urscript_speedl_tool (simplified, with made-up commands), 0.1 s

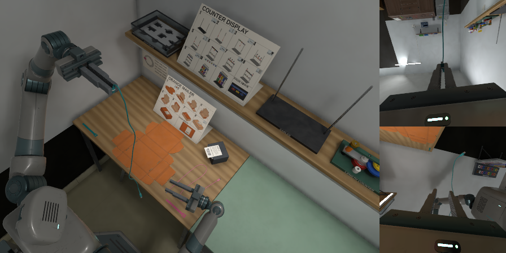R 32 1215 470, -91 0 42, -42 0 -91, 39. L -168 556 504, 77 1 -64, 64 7 77, 11. Base. Camera 2308, 9 82 57, 99 -11 0

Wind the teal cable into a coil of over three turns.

right: speedl(in_tool([0.000, 0.000, 0.000, 0.00, 0.00, 0.00]), a=5)
right: rq_move(178)
left: speedl(in_tool([0.000, 0.000, 0.000, 0.00, 0.00, 0.00]), a=5)
left: rq_move(255)
set_base([0.000, 0.000, 0.00])
